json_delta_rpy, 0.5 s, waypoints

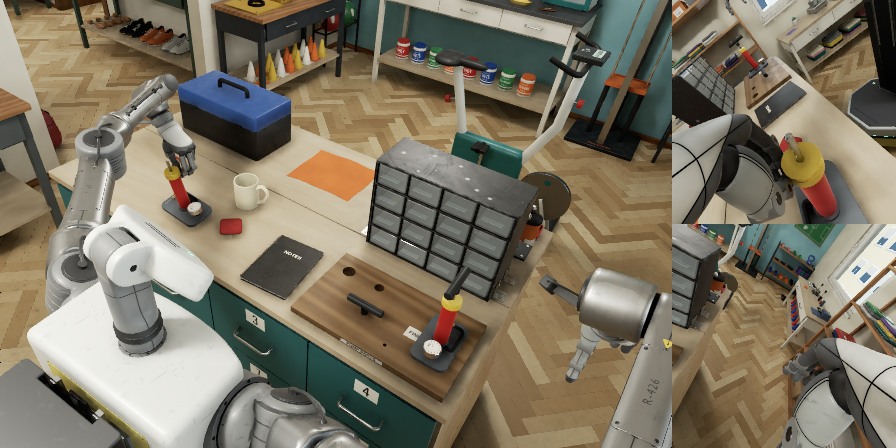R 464 -577 363, 0 0 -100, 93 -36 0, 104, tips 9 -10 133, 25 112 135, 7 113 135, -11 113 131. L 639 576 149, 0 0 -100, 2 100 0, 0, tips 20 -52 125, 24 -63 131, 6 -62 130, -11 -47 60. Base. Camera -200 -466 1026, 67 39 -64, 54 -84 6

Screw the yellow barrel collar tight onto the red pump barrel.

{"right": {"position": {"x": -1.2, "y": -1.0, "z": 0.3}, "rotation": {"roll": 0.0, "pitch": -0.1, "yaw": 0.0}}, "left": {"position": {"x": -1.8, "y": -1.6, "z": 1.1}, "rotation": {"roll": 0.0, "pitch": 0.0, "yaw": -0.4}, "grip": 0.11, "thumb": {"thumb_x": -2.8, "thumb_y": 13.2, "thumb_z": 9.5}, "index": {"index_x": 2.2, "index_y": -3.8, "index_z": 4.7}, "middle": {"middle_x": 1.1, "middle_y": -1.8, "middle_z": 5.7}, "ring": {"ring_x": 0.0, "ring_y": 4.0, "ring_z": 11.0}}, "base": {"forward": 0.1, "left": 0.1, "turn_left": 0.0}}
